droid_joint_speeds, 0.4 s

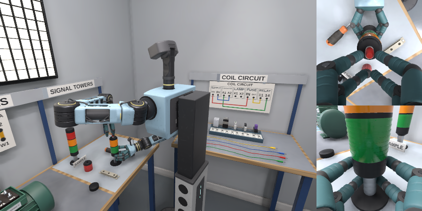R joints 8 15 -65 90 -24 4 128, 356 172 53, 42 90 -13, 91 -42 0, 42, tips 18 -28 130, 19 30 130, -19 18 131, -19 -16 131. L joints 104 61 -102 130 -85 85 -139, 366 190 220, 0 -2 -100, -90 45 -1, 17, tips 19 17 130, 19 -16 130, -19 -10 130, -19 10 130. Torso joints 783. Base. Camera -428 721 674, 58 -76 -29, -80 -61 -2

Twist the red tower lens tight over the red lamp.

[0.00, 0.00, 0.00, 0.00, 0.00, 0.00, 0.00, 0.76, 0.000, 0.000, 0.000, 0.000, 0.000, 0.000, 0.000, 0.000, 0.000, 0.000, 0.000, 0.000, -0.19, 0.22, -0.14, -0.28, -0.27, -0.13, -0.02, 0.57, 0.000, 0.021, 0.001, 0.000, -0.022, 0.000, 0.000, -0.027, 0.002, 0.000, 0.027, 0.002, 0.000, 0.000, 0.000, 0.000]
